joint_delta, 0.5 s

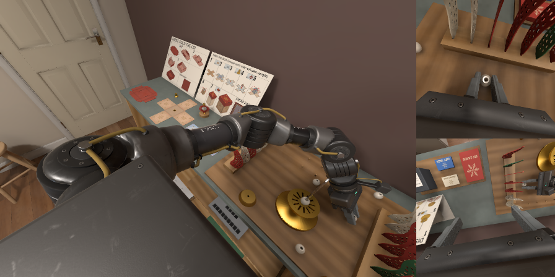R joints 133 -8 123 79 74 47 -155, 564 -386 348, 0 0 -100, 0 100 0, 110. L joints 75 -2 -90 58 -50 10 -124, 577 -149 29, -3 -64 -77, -100 4 0, 23. Torso joints 757. Base. Camera 106 58 594, 48 50 -72, 72 -69 0

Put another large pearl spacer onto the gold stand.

R500499500501500500500500 L564539548608440486580477 B500500500
